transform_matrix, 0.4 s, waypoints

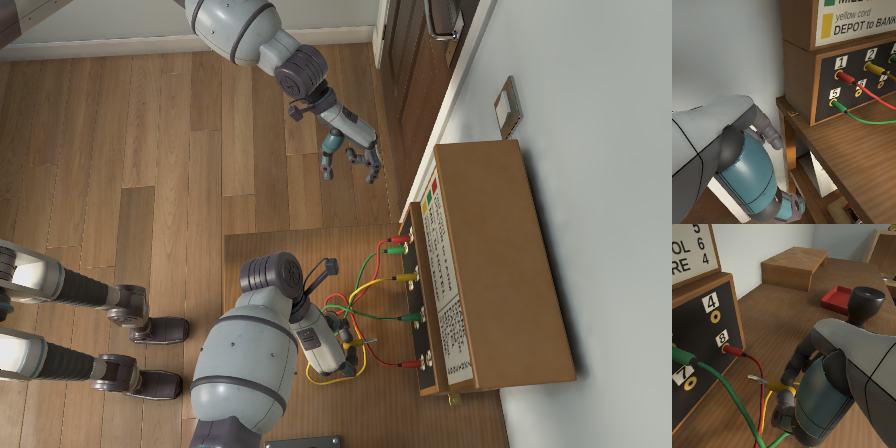R 691 -67 66, 45 11 -88, 21 -98 -2, 0, tips 25 42 133, 28 68 136, 9 56 79. L 685 311 74, -3 -46 -89, -100 7 0, 47, tips 22 -12 153, 21 -104 154, 9 -54 93. Base. Camera 649 -205 1078, 1 37 -93, 100 3 2
right matrix: 0.867 0.208 0.452 0.691 0.175 -0.978 0.113 -0.067 0.466 -0.019 -0.885 0.066; gripper: 0.000; thumb: 0.025 0.042 0.133; index: 0.028 0.068 0.136; middle: 0.009 0.056 0.079
left matrix: -0.060 -0.998 -0.034 0.685 -0.886 0.069 -0.459 0.311 0.460 0.003 -0.888 0.074; gripper: 0.047; thumb: 0.022 -0.012 0.153; index: 0.021 -0.104 0.154; middle: 0.009 -0.054 0.093
base: 0.000 0.000 0.000

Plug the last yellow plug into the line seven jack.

right matrix: 0.906 0.113 0.407 0.730 0.048 -0.985 0.167 -0.030 0.420 -0.132 -0.898 0.050; thumb: 0.027 0.057 0.126; index: 0.030 0.053 0.127; middle: 0.009 0.055 0.078
left matrix: -0.059 -0.998 -0.035 0.684 -0.886 0.069 -0.459 0.310 0.460 0.004 -0.888 0.073; middle: 0.009 -0.055 0.092
